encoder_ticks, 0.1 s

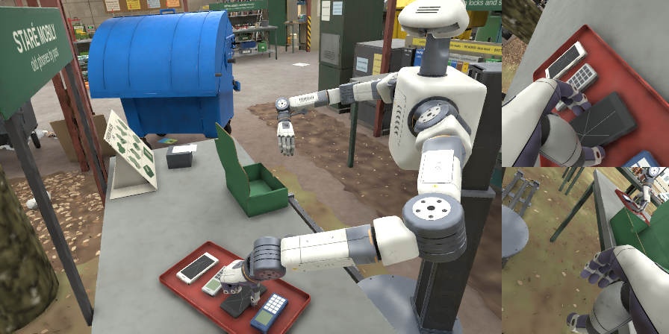R joints 58 59 -67 69 122 -86 -100, 509 -355 851, -3 14 -99, -22 96 14, 52, tips 15 13 124, 21 80 125, 4 80 126, -13 80 121, -28 83 109. L joints 48 74 -65 77 110 -42 -46, 549 490 820, 2 -1 -100, -85 52 -2, 54, tips 15 -12 125, 23 -81 126, 6 -81 125, -9 -40 59, -21 -40 54. Torso joints 681. Base. Camera 367 1088 1499, 20 -87 -45, -98 -20 -6
2713,2716,1288,2836,3432,1066,908,52,15,13,124,21,80,125,4,80,126,-13,80,121,-28,83,109,2594,2886,1311,2919,3301,1573,1525,54,15,-12,125,23,-81,126,6,-81,125,-9,-40,59,-21,-40,54,681,0,0,2048

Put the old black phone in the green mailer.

2712,2717,1289,2837,3432,1066,908,52,15,13,124,21,80,125,4,80,126,-13,80,121,-28,82,109,2622,2912,1323,2954,3281,1539,1566,39,18,-49,116,22,-60,122,5,-63,120,-9,-41,57,-21,-41,52,681,0,0,2048
